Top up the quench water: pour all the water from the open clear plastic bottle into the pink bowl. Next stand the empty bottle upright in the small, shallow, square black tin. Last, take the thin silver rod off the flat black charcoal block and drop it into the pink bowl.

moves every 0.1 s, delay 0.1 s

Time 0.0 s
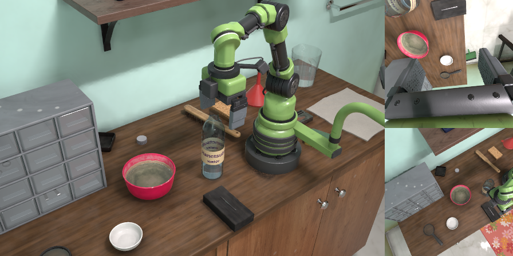C535 R515631450500600500559500419094

hold
R500502501502499499500
R500505502504498498500
R499511504509495496500
R498517507514492493500
R498525511520488490500
R498532514526485487500
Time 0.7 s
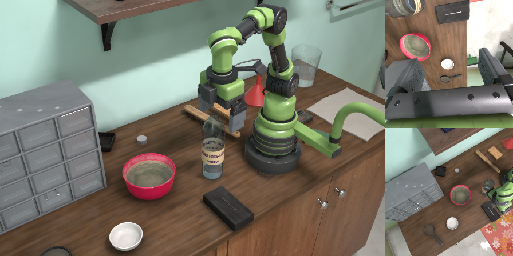C535 R515634451504600508562504422094

R498537516530483484500
R497540516532482482500
R496542517533481481500
R496544518533481480500
R497537516528485483500
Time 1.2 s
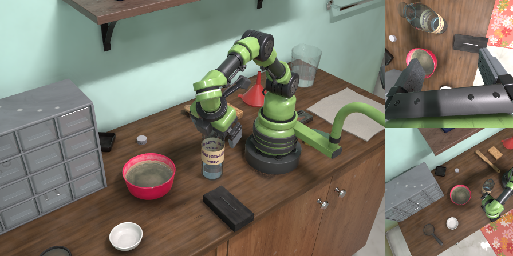C535 R514648458518585549581516443094

R498524510518490489500
hold
hold
R500501500500500500500
R500500500
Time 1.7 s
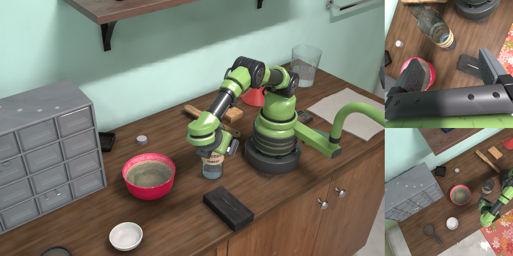C535 R513658462521567571590515460094

hold
hold
R499502501500498500500
R499505502501495499500
R499512505503490498500
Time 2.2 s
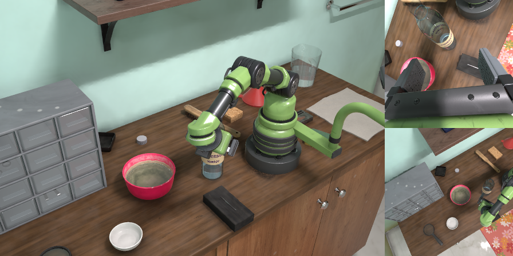C535 R513658462521567571591515460094

R499519508506485497500
R501529513512482494500
R503536517519480492500
R505540520523479490500
R506539519524479490500
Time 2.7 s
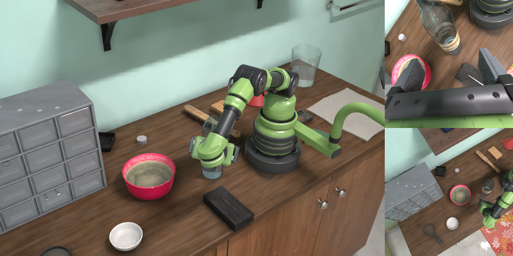C535 R513669466508554584598512483094

R505534516522482491500
R504528513519485492500
R503520509514489494500
R502513506509492496500
R501507503
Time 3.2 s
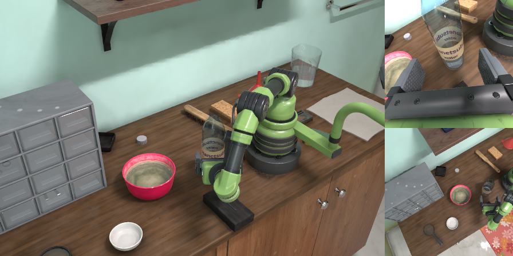C535 R515680472493530595600502507094

R501503501502498499500
hold
hold
hold
R499502504
R499503508
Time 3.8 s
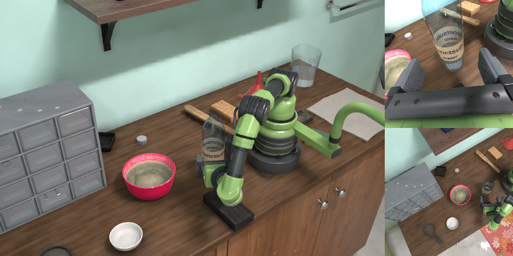C535 R515682473490526596599500511094

R498506517
R498507524
R497507534
R497506540
R497504541
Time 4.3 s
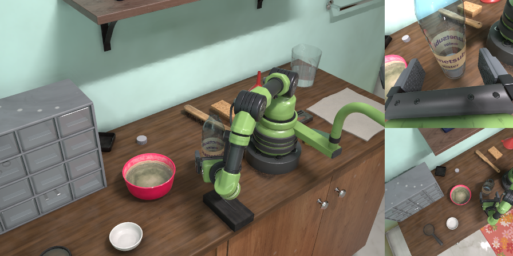C535 R514684480490526596599500511094

R497502537500501500490
R498501528
R498500519
R499500510
hold
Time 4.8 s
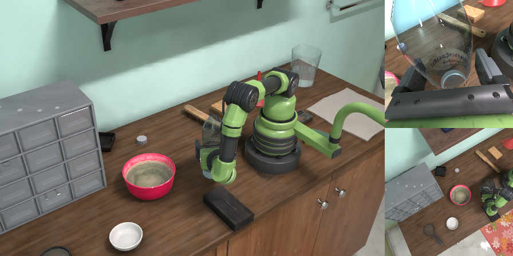C535 R513685494491526596600500510084

hold
R500500500500500500469
hold
hold
hold
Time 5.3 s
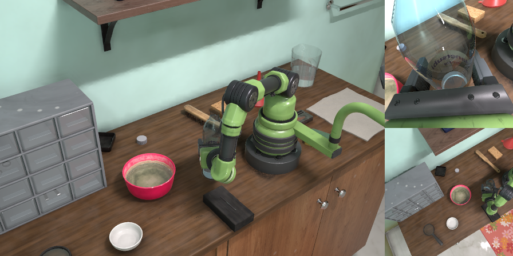C535 R513685495491526596600500510067

hold
hold
R499495500
R499489499
R497477497498499500500
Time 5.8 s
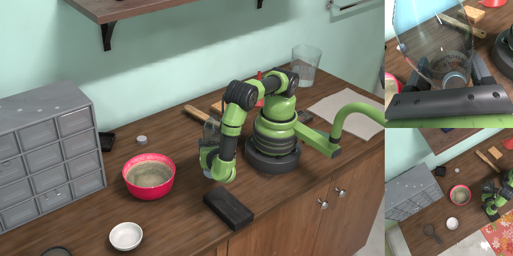C535 R513685495491526596600500510064

R493468493497498500500
R484463482492496499500
R474464470487494497500
R463473457482492496500
R456483449478491495500
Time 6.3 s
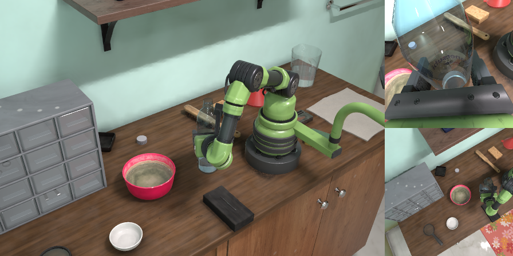C535 R507672488487536592599499514064

R452494444475490494500
R452502442472489493500
R453509443471487493500
R456514446470486494500
R464520453470486493500
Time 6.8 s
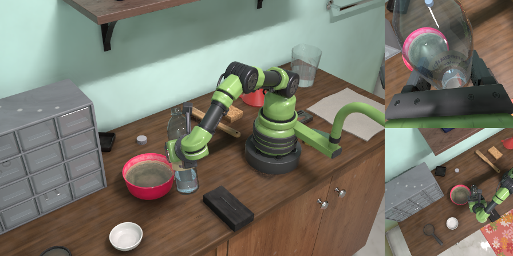C535 R489671466481568571596498528064

R472524461470487492500
R483525470473490491500
R490522479477493491500
R496517487483496493500
R499512493488498495500
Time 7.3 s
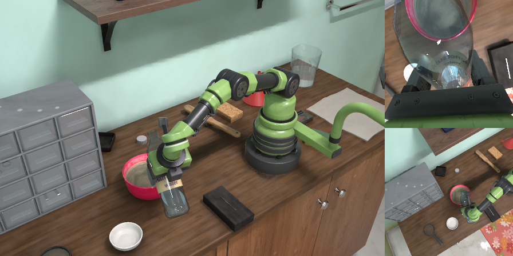C535 R479680452482591538591500542064

R501507496
R501503498
hold
hold
R501502498496500497500
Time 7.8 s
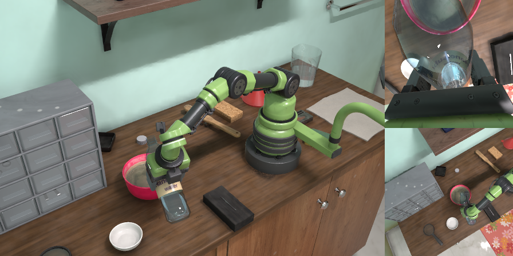C535 R480682451484594531590501543064

R502505497493499495500
R503511495486499492500
R504515493480499490500
R504515491476500488500
R504512491474500487500
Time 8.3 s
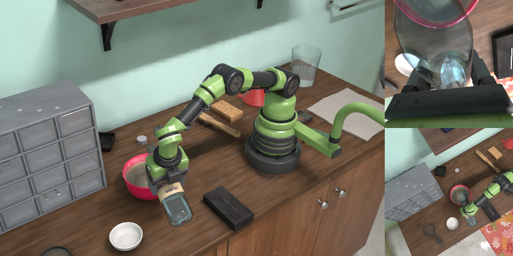C535 R481686449493599515590500544064

R504506492475500488500
R503500493477500489500
R502495495480501491500
R501493496483501491500
R501492497484500492500
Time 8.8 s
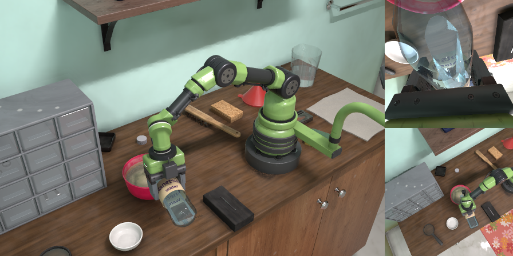C535 R482688446509598482590500544064

R501491498485500493500
R500491499485500493500
R500490500485500493500
R499490501485500493500
R499490502486500493500
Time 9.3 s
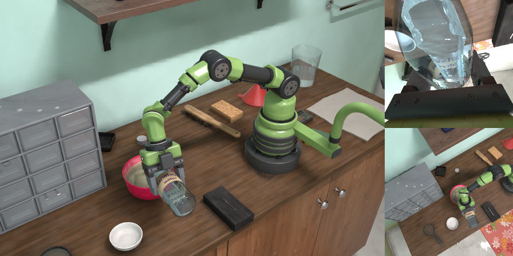C535 R482684446519591462590500544064

R499489503486500493500
R499488503486500493500
R498486504485500492500
R497485505484500492500
R496483506483500492500
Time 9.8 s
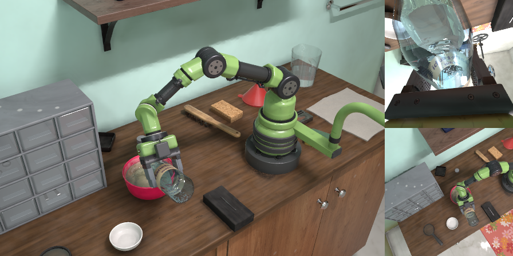C535 R482680447527580446590500544064

R496482507483500492500
R496482508483500491500
R496483508483500491500
R497486507486500493500
R498490506490500495500
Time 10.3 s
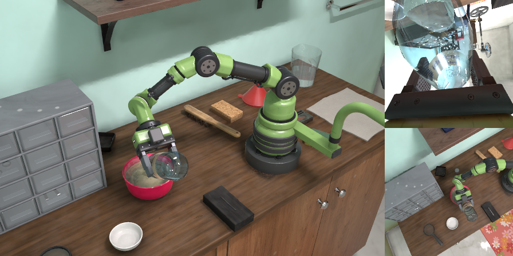C535 R480672450536559428590500544063

hold
R499498502497500499500
hold
hold
hold
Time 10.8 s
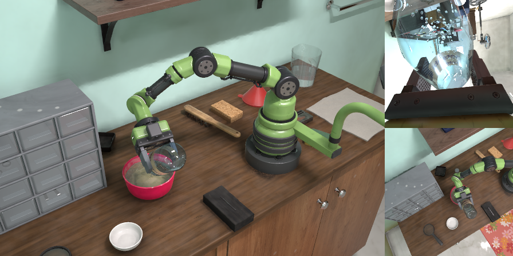C535 R480670451537553424590500544063

hold
hold
hold
hold
hold
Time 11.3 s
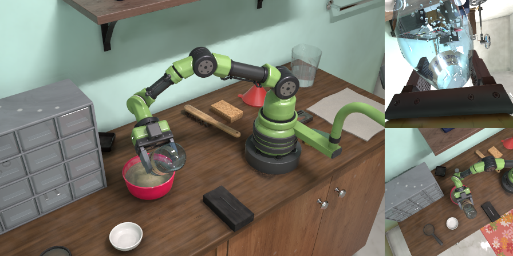C535 R480670451537553424590500544063

hold
hold
hold
hold
hold
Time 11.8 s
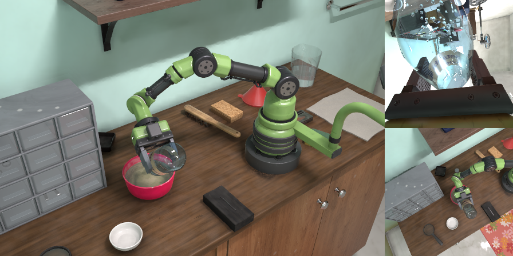C535 R480670451537553424590500544063

hold
hold
hold
hold
hold
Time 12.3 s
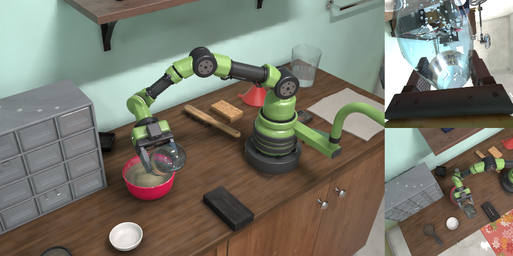C535 R480670451537553424590500544063

hold
hold
hold
hold
hold
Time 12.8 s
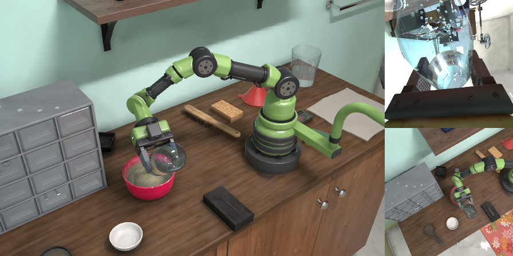C535 R480670451537553424590500544063

hold
hold
hold
hold
hold
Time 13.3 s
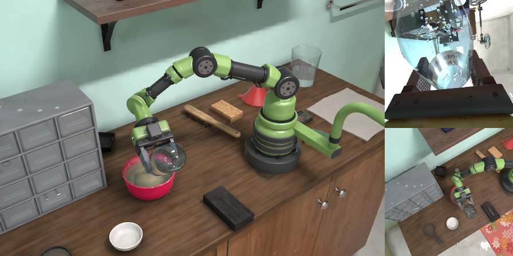C535 R480670451537553424590500544063

R501501499503500501500
R502503498506500502500
R502505497512499505500
R500507499518500508500
R495508506524500513500
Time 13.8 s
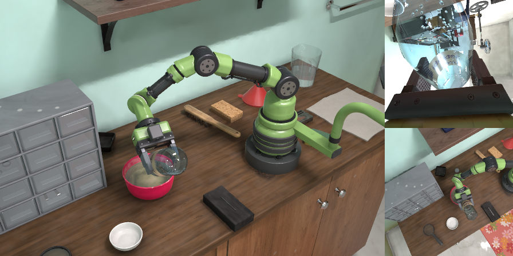C535 R480672451536560428589500545063

R488506516528501518500
R478503528530502522500
R470499539531503524500
R464496547531503526500
R461493553532502526500
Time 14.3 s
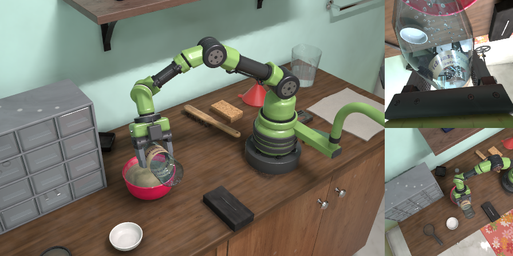C535 R473673460515590458590506543063

R459491556532501526500
R457490557533501526500
R456489558533500525500
R456489559534500525500
R455490561534499524500
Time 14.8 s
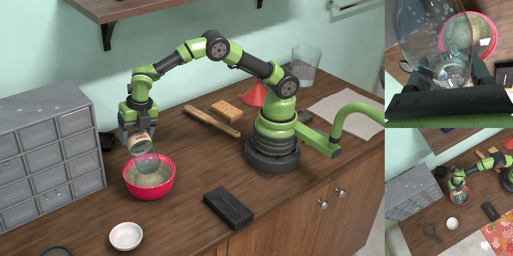C535 R457670482480598502586517548063

R455491562535498523500
R454494563535497522500
R454497564536496521500
R454501563535494521500
R454504560535492520500
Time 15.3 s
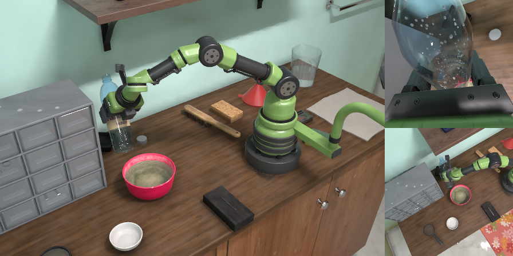C535 R438667508451575544579517559063

R455507555533490518500
R457509549532489517500
R464514541528489515500
R472518532523491512500
R483520521515493508500
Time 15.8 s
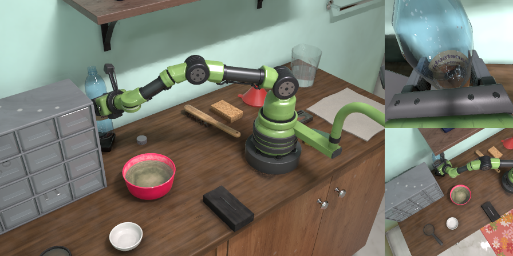C535 R421670528430537561567505574063

R491519512509496505500
R497513506
R499507503
R500503501
hold
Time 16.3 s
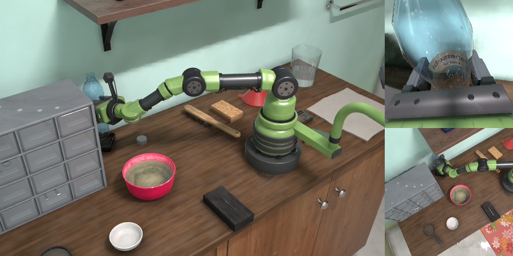C535 R418676533425526561563500578063

hold
hold
hold
hold
hold
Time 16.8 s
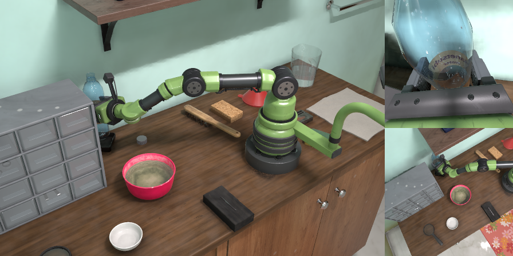C535 R418676533425526561563500578063

hold
hold
hold
R499502500
R499504500
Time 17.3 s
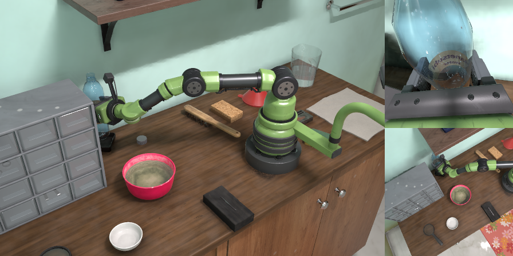C535 R418676533425526561563500578063

R499509500
R500514501
R500517501
R500518501
R500514500
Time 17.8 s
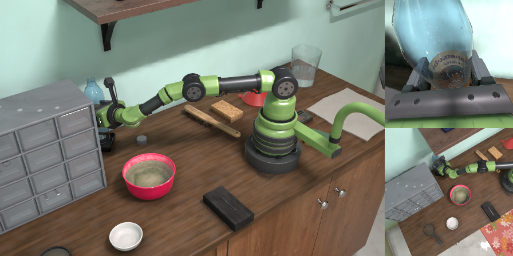C535 R418681533425526561563500578063

R500510500
hold
R500503500
hold
hold
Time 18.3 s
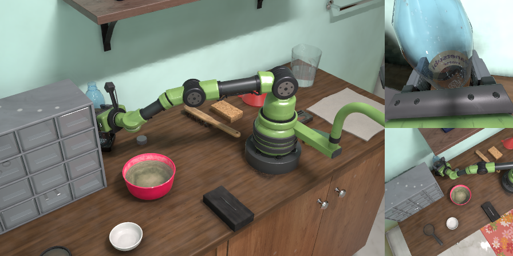C535 R418684533425526561563500578063

hold
hold
hold
hold
hold
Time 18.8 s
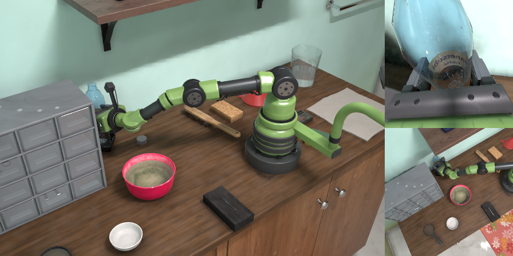C535 R418684533425526561563500578063

R500500500501500500531
hold
hold
hold
R500500499
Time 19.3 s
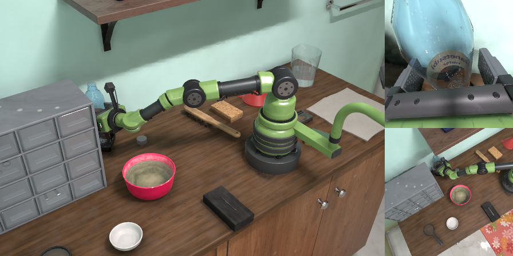C535 R418684533425525561563500578094

R502500498
R504500495500501499500
R509500491
R516499486
R526497478499500499500
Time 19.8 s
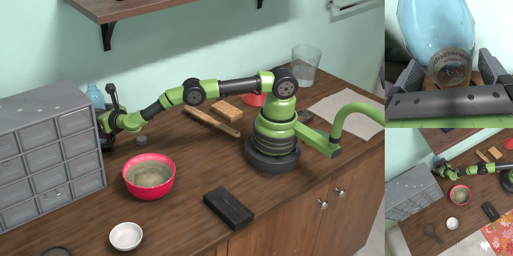C535 R419684532425526561563499577094

R536496470497501498500
R547496461494503495500
R556498456490505491500
R564501454487508487500
R569503455486509483500
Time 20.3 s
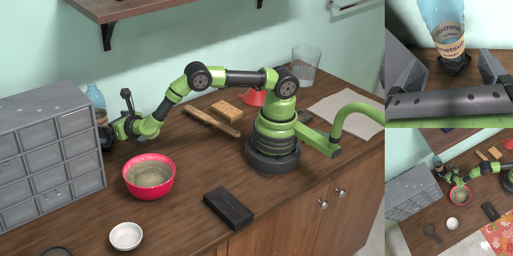C535 R436683517429535561566501575094

R571505455485510481500
R572504455484510480500
R572504454482509479500
R571503451481507479500
R570503449479505479500
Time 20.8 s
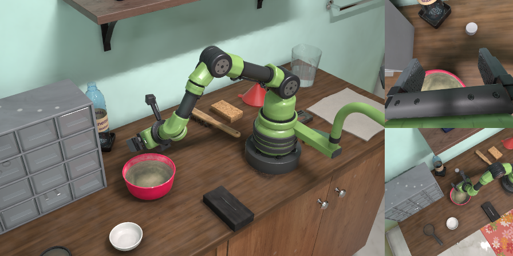C535 R464684498450564558575499567094

R569504447477504479500
R569505446476504479500
R569506446475504479479
R569507445474504479500
R569508445474504480469
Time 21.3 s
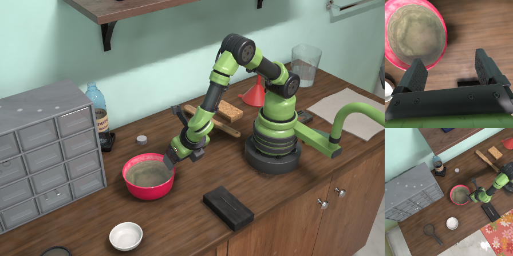C535 R492686477474590536578497563074

R567510446475504482500
R564514449477504484479
R553521457481504487500
R540527468485503491500
R525528480491502494500
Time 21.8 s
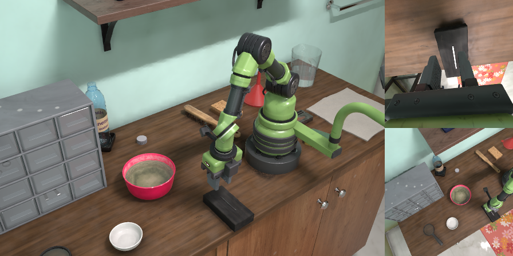C535 R518692457497600507581499559032

R513524489495501497500
R505516495
R502508498
hold
hold
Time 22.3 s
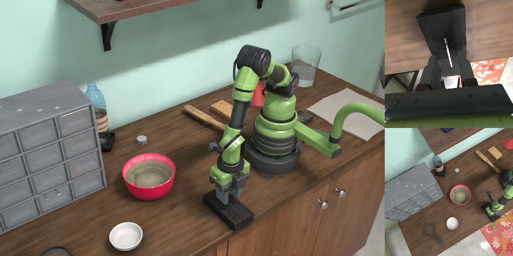C535 R522699453500600501581499558032

hold
R500503499499500500500
R501506499
R501511499
R501514500
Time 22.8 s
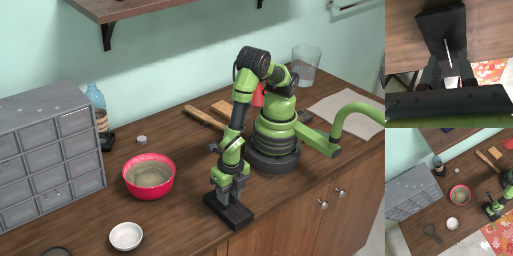C535 R523701453500600500581500558032

R501514500
R500512500500500500488
R500508500
R500505500
hold
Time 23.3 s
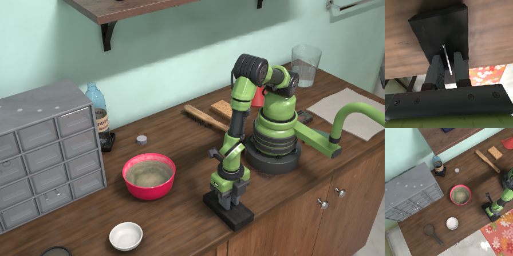C535 R523705453500600500581500558020

hold
hold
R500501500500500500480
hold
hold
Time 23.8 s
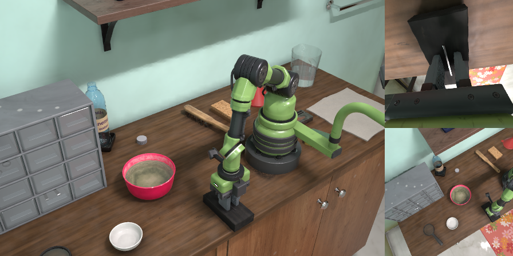C535 R523706453500600500581500558020

hold
hold
hold
R500494500
R498487499
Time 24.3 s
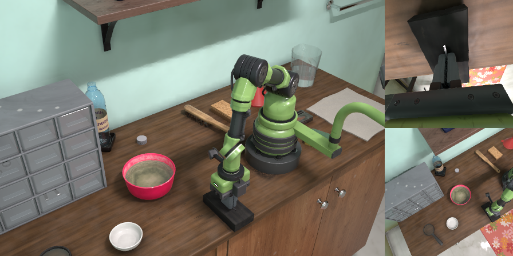C535 R523706453500600500581500558002

R495473501500503500500
R488462503501507499500
R472457510502516498500
R454459517504526497500
R439468525504533498500
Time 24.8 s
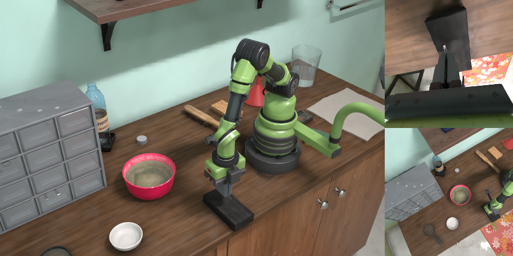C535 R518693455502600501587498550002

R429478530505537499500
R424487534504538500500
R422494535503538501500
R423500536501538503500
R426506536500538504500
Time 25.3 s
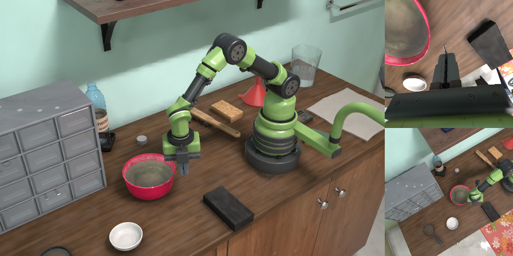C535 R492686465505600504600495506002

R437515532498534505500
R450522526498528505500
R468524517498518504500
R483522509499510503500
R493515503
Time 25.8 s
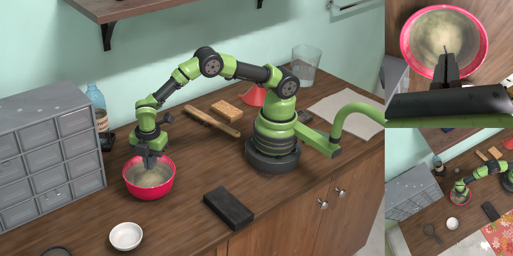C535 R468692477501600500592499462002

R497508501
hold
hold
hold
R500500500500500500528
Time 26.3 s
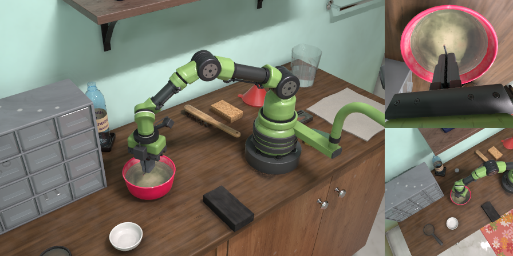C535 R466695478500600500592500460002

hold
hold
hold
R500499500500500500520
R500495500
